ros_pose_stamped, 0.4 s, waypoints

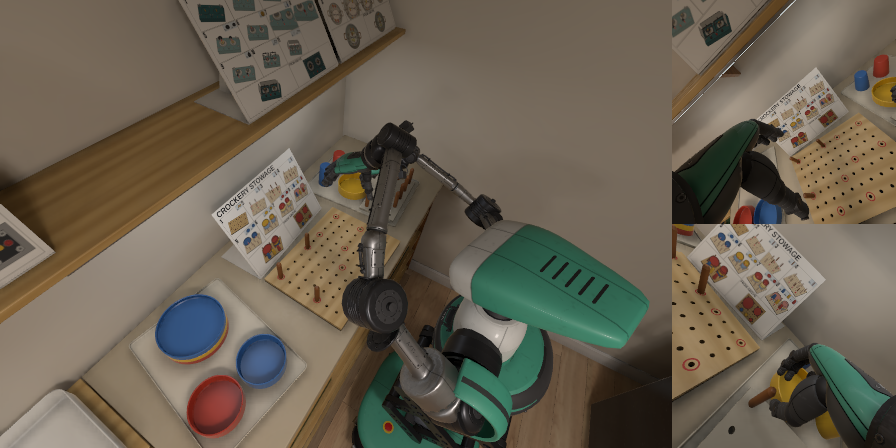R 583 -416 1011, 13 5 -99, 93 35 14, 36, tips 15 21 124, 24 72 125, 6 72 125, -10 40 66, -21 39 60. L 485 -58 1326, 0 0 -100, -100 0 0, 96, tips 15 12 123, 21 -106 124, 4 -106 125, -13 -107 122, -28 -104 102. Base. Camera 190 495 1895, 34 -56 -75, -83 -55 4
right_pose: {position: {x: 0.5827, y: -0.4156, z: 1.0114}, orientation: {x: 0.566, y: 0.821, z: 0.058, w: 0.040}}
right_gripper: {position: 0.0355}
right_thumb: {thumb_x: 0.0150, thumb_y: 0.0214, thumb_z: 0.1242}
right_index: {index_x: 0.0236, index_y: 0.0722, index_z: 0.1254}
right_middle: {middle_x: 0.0063, middle_y: 0.0718, middle_z: 0.1255}
right_ring: {ring_x: -0.0098, ring_y: 0.0402, ring_z: 0.0660}
right_little: {little_x: -0.0212, little_y: 0.0392, little_z: 0.0597}
left_pose: {position: {x: 0.4852, y: -0.0584, z: 1.3258}, orientation: {x: -0.707, y: 0.707, z: 0.002, w: 0.001}}
left_gripper: {position: 0.0960}
left_thumb: {thumb_x: 0.0151, thumb_y: 0.0120, thumb_z: 0.1231}
left_index: {index_x: 0.0211, index_y: -0.1057, index_z: 0.1242}
left_middle: {middle_x: 0.0040, middle_y: -0.1062, middle_z: 0.1253}
left_ring: {ring_x: -0.0125, ring_y: -0.1069, ring_z: 0.1215}
left_little: {little_x: -0.0281, little_y: -0.1044, little_z: 0.1022}
base: {forward: 0.0000, left: 0.0000, turn_left: 0.000}

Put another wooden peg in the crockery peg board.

right_pose: {position: {x: 0.5836, y: -0.4164, z: 0.9829}, orientation: {x: 0.566, y: 0.821, z: 0.058, w: 0.039}}
right_gripper: {position: 0.0262}
right_thumb: {thumb_x: 0.0150, thumb_y: 0.0254, thumb_z: 0.1242}
right_index: {index_x: 0.0236, index_y: 0.0672, index_z: 0.1254}
right_middle: {middle_x: 0.0063, middle_y: 0.0668, middle_z: 0.1255}
right_ring: {ring_x: -0.0104, ring_y: 0.0402, ring_z: 0.0660}
right_little: {little_x: -0.0210, little_y: 0.0392, little_z: 0.0600}
left_pose: {position: {x: 0.4852, y: -0.0584, z: 1.3257}, orientation: {x: -0.707, y: 0.707, z: 0.002, w: 0.001}}
